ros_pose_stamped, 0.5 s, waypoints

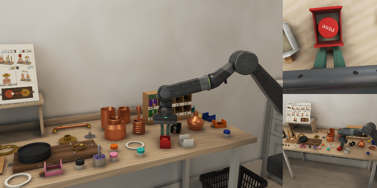R 383 581 17, -18 10 -98, 48 88 0, 13. Base. Camera -592 1153 506, 89 -40 -23, -42 -91 0
pose: {position: {x: 0.3833, y: 0.5810, z: 0.0174}, orientation: {x: -0.244, y: -0.964, z: -0.025, w: 0.102}}
gripper: {position: 0.0127}
base: {forward: 0.0000, left: 0.0000, turn_left: 0.000}

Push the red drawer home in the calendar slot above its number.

pose: {position: {x: 0.4224, y: 0.5732, z: 0.0834}, orientation: {x: -0.469, y: -0.877, z: -0.047, w: 0.093}}
gripper: {position: 0.0000}
base: {forward: 0.0000, left: 0.0002, turn_left: 0.000}
